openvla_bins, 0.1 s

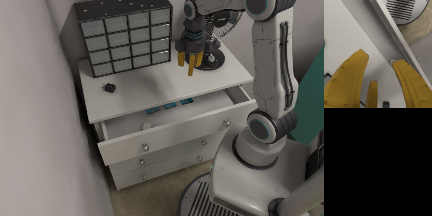R 108 -159 944, 0 65 76, -1 76 -65, 51. Camera 959, 1 -65 -76

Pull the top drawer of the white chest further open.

118 142 133 128 119 117 28
